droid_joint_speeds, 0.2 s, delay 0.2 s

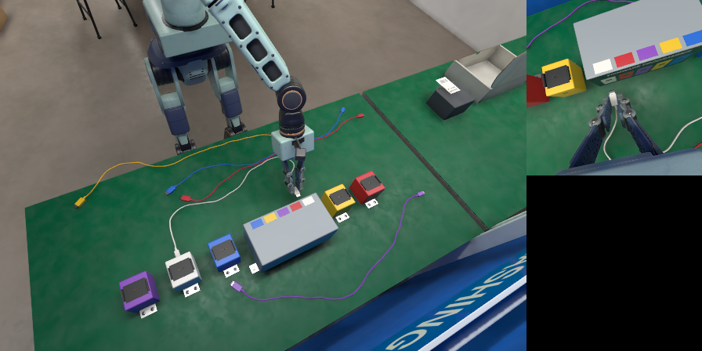R joints 14 57 35 95 105 -30 69, 654 90 61, 38 -1 -93, -3 -100 0, 14. Torso joints 412. Base. Camera 941 -195 764, -44 26 -86, 44 90 5

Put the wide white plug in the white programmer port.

[0.00, 0.08, 0.04, -0.16, 0.07, -0.06, -0.14, 1.00, 0.000, 0.000, 0.000, 0.00]
